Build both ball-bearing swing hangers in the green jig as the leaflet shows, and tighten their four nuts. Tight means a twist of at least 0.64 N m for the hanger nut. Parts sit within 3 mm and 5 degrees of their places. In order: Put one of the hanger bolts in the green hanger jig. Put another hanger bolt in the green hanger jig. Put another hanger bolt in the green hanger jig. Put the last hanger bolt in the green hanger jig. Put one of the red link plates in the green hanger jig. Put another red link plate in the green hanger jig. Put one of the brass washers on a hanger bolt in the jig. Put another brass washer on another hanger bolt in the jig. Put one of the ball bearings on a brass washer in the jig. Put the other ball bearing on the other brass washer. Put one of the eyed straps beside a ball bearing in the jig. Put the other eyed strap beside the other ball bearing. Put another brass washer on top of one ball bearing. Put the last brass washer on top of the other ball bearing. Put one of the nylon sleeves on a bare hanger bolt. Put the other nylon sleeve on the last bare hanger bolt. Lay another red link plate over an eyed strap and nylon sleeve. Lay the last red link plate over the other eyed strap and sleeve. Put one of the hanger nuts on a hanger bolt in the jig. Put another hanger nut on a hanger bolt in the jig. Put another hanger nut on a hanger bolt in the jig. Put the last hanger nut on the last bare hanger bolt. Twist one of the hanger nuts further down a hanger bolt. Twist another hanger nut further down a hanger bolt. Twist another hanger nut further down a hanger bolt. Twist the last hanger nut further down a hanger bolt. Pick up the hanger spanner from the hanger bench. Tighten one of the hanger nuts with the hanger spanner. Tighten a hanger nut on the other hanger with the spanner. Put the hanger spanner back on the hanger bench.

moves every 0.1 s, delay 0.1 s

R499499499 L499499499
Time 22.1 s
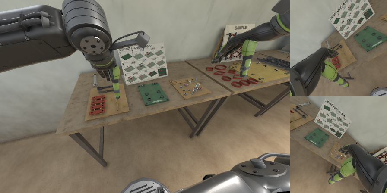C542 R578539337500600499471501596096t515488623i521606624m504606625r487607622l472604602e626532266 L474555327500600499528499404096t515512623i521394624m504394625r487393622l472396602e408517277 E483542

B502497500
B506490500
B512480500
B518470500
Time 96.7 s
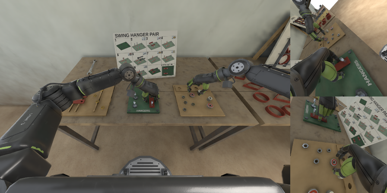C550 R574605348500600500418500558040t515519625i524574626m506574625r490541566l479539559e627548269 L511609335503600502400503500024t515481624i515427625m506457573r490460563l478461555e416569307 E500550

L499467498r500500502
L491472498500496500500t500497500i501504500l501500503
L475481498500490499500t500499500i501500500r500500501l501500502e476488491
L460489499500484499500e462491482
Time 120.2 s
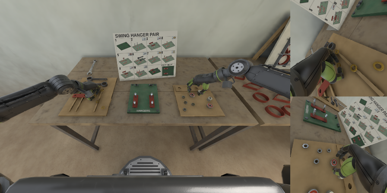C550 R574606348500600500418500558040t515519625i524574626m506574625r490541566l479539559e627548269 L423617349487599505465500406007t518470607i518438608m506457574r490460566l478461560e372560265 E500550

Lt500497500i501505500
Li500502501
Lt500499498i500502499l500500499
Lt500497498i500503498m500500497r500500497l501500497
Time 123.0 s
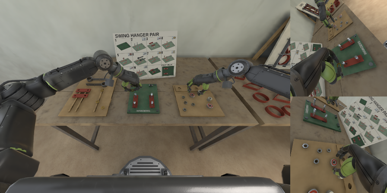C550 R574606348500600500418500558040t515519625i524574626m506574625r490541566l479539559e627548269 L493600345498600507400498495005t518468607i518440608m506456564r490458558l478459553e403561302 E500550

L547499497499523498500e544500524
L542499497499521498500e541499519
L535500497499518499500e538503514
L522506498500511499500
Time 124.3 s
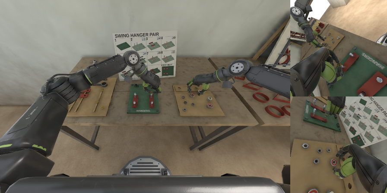C550 R574606348500600500418500558040t515519625i524574626m506574625r490541566l479539559e627548269 L512604343502600506404500526005t518468607i518440608m506456564r490458558l478459553e424564311 E500550

L499502500
L500502500
L500502499
L499501499
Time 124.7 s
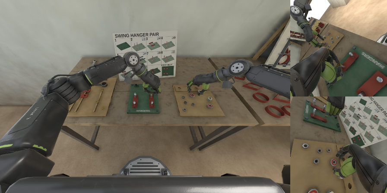C550 R574606348500600500418500558040t515519625i524574626m506574625r490541566l479539559e627548269 L512605344502600506404500526005t518468607i518440608m506456564r490458558l478459553e425565311 E500550

L499502499
L499501499
hold
hold
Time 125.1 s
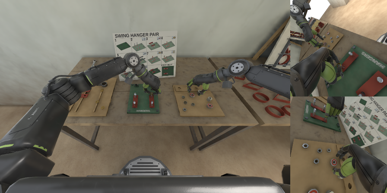C550 R574606348500600500418500558040t515519625i524574626m506574625r490541566l479539559e627548269 L512606344502600506404500526005t518468607i518440608m506456564r490458558l478459553e424565311 E500550

hold
hold
L498498499
hold
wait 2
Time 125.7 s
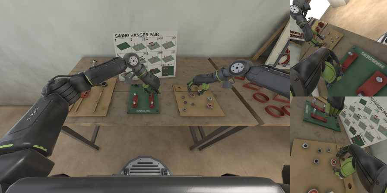C550 R574606348500600500418500558040t515519625i524574626m506574625r490541566l479539559e627548269 L512606344502600506404500526005t518468607i518440608m506456564r490458558l478459553e424565311 E500550

L499505499
L499511499
L499513499
L499511499
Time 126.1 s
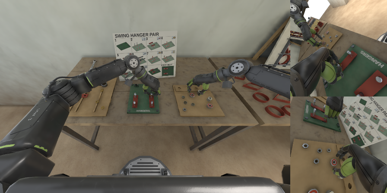C550 R574606348500600500418500558040t515519625i524574626m506574625r490541566l479539559e627548269 L512610344502600506404500526005t518468607i518440608m506456564r490458558l478459553e424568310 E500550

L499510499
L499508499
hold
L498505499
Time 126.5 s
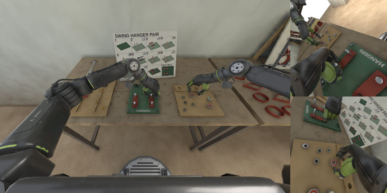C550 R574606348500600500418500558040t515519625i524574626m506574625r490541566l479539559e627548269 L512613344502600506404500526005t518468607i518440608m506455564r490458558l478459553e424569310 E500550

hold
hold
hold
Lt500497498i501504498
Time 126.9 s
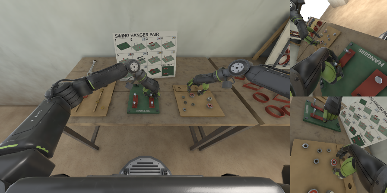C550 R574606348500600500418500558040t515519625i524574626m506574625r490541566l479539559e627548269 L512613344502600506404500526005t518468607i519440608m506455564r490458558l478459553e424570310 E500550

Lt500499499i500501499
Lt500501500i500499500
Lt500504501i500497500
Lt500506501i500495500
Lt500507501i499492500m500499504r500500502l500500502
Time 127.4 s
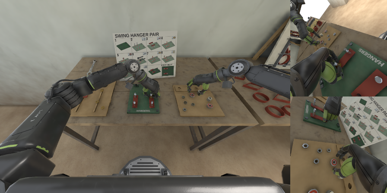C550 R574606348500600500418500558040t515519625i524574626m506574625r490541566l479539559e627548269 L512614344502600506404500526010t518472607i518437607m506455564r490458558l478459553e424570310 E500550

Lt499506500i498492500m500500506l500500503
Lt499504499m500501506r500501506l500501503
L499497499t499500499m500502509
L499486499t500497499i500501500m500501508r500501505l500500502
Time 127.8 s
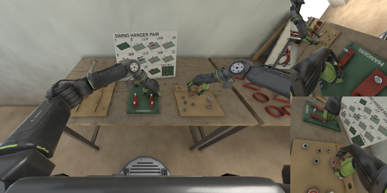C550 R574606348500600500418500558040t515519625i524574626m506574625r490541566l479539559e627548269 L511614344502600506404500526018t517476607i517430607m506456571r490459563l478460556e424570310 E500550

L499474499t500499500i500500501r500500502l501501503
L498468499500499500500m500499501r500500502e499480504
L494471498500497500500m500500498l501501502e494481502
L482481497500490500500e480491495
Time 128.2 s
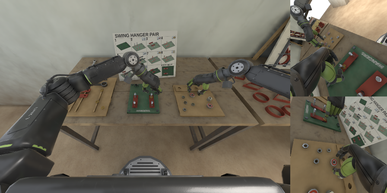C550 R574606348500600500418500558040t515519625i524574626m506574625r490541566l479539559e627548269 L509601343502600506403500523016t517475606i517431608m506456575r490460566l479461559e422563311 E500550

L470491495500481499500i500500499e464497487
L459496494500474499500
L452497493499470499500
L450498493499467499500
